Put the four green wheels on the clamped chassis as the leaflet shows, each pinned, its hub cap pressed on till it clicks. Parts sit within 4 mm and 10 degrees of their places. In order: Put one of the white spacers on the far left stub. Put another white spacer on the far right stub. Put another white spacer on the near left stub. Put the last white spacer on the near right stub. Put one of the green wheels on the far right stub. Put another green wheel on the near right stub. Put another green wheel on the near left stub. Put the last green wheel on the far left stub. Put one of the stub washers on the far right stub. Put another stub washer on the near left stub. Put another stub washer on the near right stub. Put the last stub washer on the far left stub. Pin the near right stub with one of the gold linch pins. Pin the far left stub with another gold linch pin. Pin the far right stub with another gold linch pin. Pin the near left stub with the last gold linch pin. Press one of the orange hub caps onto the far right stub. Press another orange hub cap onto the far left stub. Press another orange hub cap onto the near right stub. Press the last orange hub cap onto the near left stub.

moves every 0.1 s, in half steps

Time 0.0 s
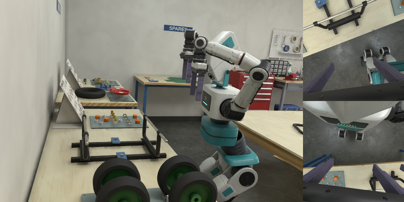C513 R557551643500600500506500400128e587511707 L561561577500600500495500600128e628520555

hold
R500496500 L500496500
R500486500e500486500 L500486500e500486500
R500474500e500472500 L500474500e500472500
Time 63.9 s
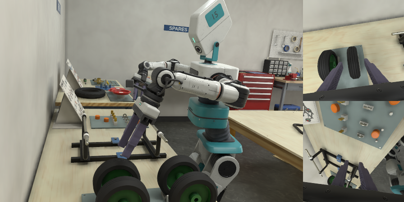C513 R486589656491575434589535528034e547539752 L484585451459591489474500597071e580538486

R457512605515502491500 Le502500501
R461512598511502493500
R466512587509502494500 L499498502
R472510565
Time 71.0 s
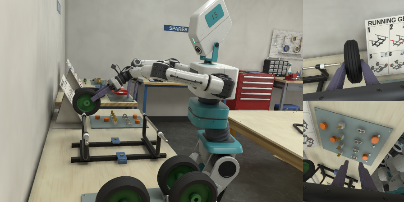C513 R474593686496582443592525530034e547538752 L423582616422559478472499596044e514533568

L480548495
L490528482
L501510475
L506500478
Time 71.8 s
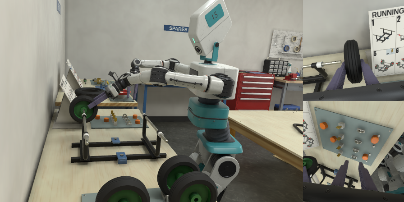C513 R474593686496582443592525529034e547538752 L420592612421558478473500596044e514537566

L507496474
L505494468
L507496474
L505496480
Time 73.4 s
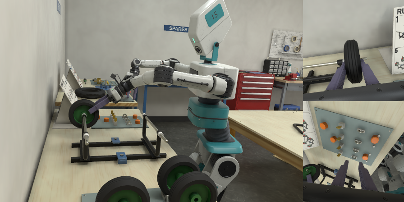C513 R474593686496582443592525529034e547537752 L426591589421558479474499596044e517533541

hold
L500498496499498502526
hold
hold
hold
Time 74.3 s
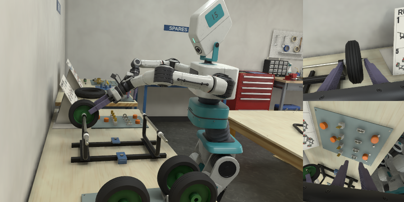C513 R474593686496582443592525530034e547538752 L426591588421557478473499596070e517533541

L528480508
L542470512
L552462511501496498500e509468494
L567458498505488496500e512462488
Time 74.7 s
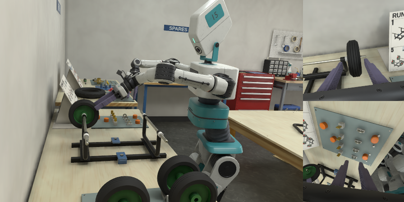C513 R474593686496582443592525530034e547538752 L433586590421557478473499596070e519528539

L578458484511482493500e516466477
L586464466517476492500e522472464
L590474449521472489500
L589484442524468487500
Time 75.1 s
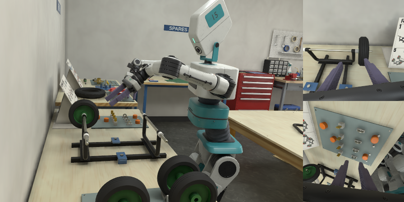C513 R474593686496582443592525530034e547538752 L453577583429565473457490590070e524522531

L591492439528464484500
L591500439534464483500e542504432
L590508438536466482500e552506426
L588514436535472481500
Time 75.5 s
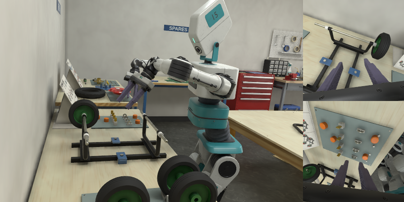C513 R474593686496582443592525529034e547538752 L471576572442577474437478574070e533523515

L585518437533480480500
L583522436530492478500
L579522431523504477500
L575520426518516478500
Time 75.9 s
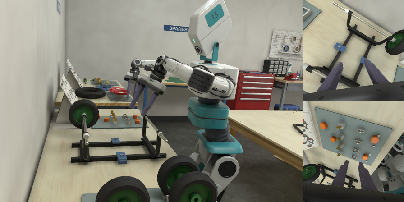C513 R474593686496582443592525529034e547538752 L491580556458590490426472561070e553530496

L570518423512524480500
L566516418506528478500
L561512415502530478500
L557510411499532478500
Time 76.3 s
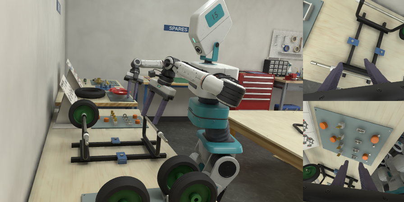C513 R474593686496582443592525529034e547538752 L506584538471596503436479574070e579538487

L553508408496532479500
L550506406494528482500
L548504403493526484500
L544500401492522486500
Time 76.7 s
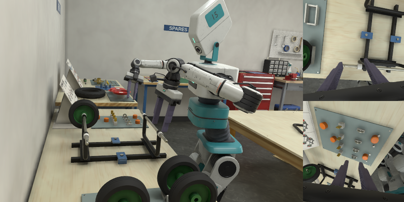C513 R474593686496582443592525529034e547538752 L517585517485599505453488587070e593542485

L540500400494520487500
L536498398493516489500
L534496399493514489500e520510503
L532496398494512491500e515510502
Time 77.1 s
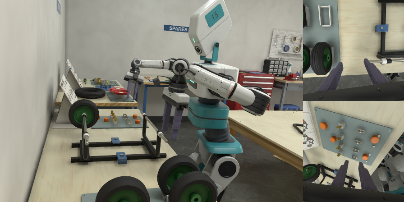C513 R474593686496582443592525529034e547538752 L525584498493600504463494593070e600543486

L530496397494510494500e512506503
L529494398494510494500e506500501
L525494405494508494500e497498501
L517496422494506494500e493498500
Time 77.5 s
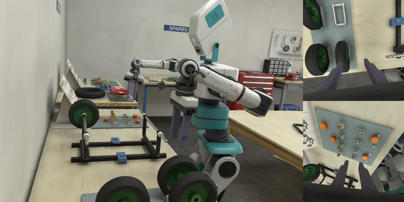C513 R474593686496582443592525529034e547538752 L532583473498600502471498596070e602544486

L513500440e493498500
L506508464497502498500e497500501
L502514485e502502501
L499510495e503502502
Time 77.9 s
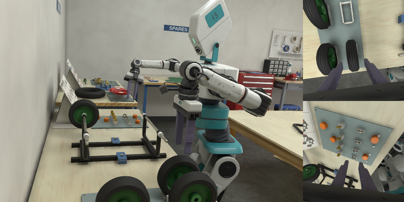C513 R474593686496582443592525530034e547538752 L534585465500600501473499596070e601544486

Le502500501
hold
hold
L500516500
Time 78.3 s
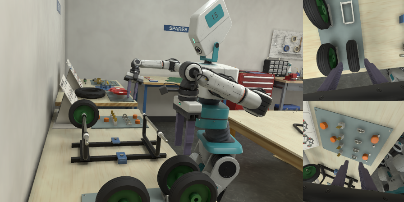C513 R474593686496582443592525530034e547538752 L534586465500600500473500596070e601544486

L500534500
L498550499
L498556499
L500552500
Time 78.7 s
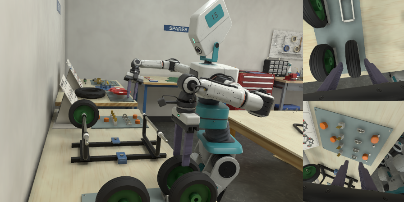C513 R474593686496582443592525530034e547538752 L534597464501600500473500596070e604544486

L502544501
L500530500
L500518500
L500510500
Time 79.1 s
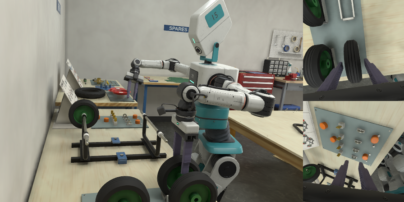C513 R474593686496582443592525530034e547538752 L534603464500600500473500596070e605545487

hold
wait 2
L500498500500500500460
L500498500500500500460
L500500500500500500460
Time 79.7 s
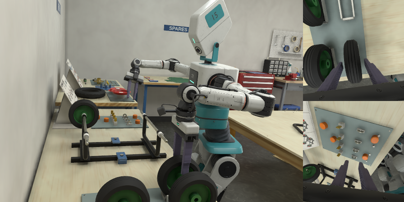C513 R474593686496582443592525530034e547538752 L534603464500600500473500596068e605545487

L500500500500500500460
L500500500500500500460
L500500500500500500490
L500490500500500500490
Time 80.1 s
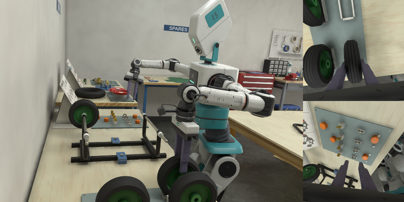C513 R474593686496582443592525530034e547538752 L534603464500600500473500596044e605545487

Re499500502 L500474500500500500490e496506500
L496460502
L491454506499500502500
L482458517498502503500
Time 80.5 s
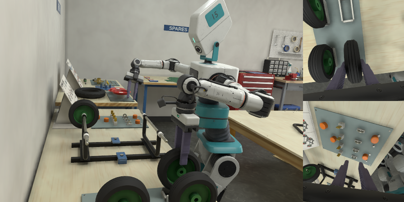C513 R474593686496582443592525530034e546538752 L533595465500600500473500596044e604545486

L464462536497504505500
L450466556497504505500
L436466571498506508500
L430466579497508510500
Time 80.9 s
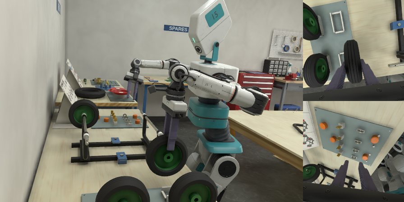C513 R474593686496582443592525530034e547538752 L521588478495600497477502597044e598543486

L431466582495508511500
L433466583496510514500
L435466584496510514500
L437466588496510514500
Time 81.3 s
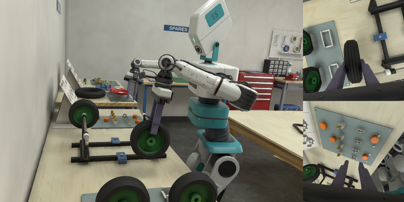C513 R474593686496582443592525530034e546538752 L506581497485599494483504599044e587540486

L439468589497508512500
L440470590497506510500
L442470591499506506500
L445470593e425468522
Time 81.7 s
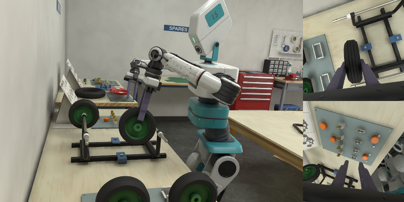C513 R474593686496582443592525530034e546538752 L493574517479598493488505599044e572535488

L450472594502500501500
L452472595501496498500
L455474597503496495500
L458476599503496495500
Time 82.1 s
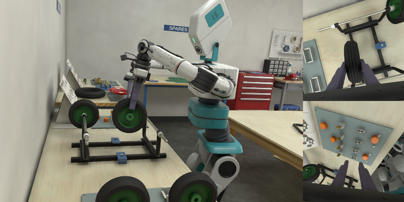C513 R474593686496582443592525530034e547538752 L484570536482598493486504599044e553528497

L460476600504494493500e422468563
L464478602502494492500e427468570
L465480603502494492500e430474577
L470484603504494493500e439478577
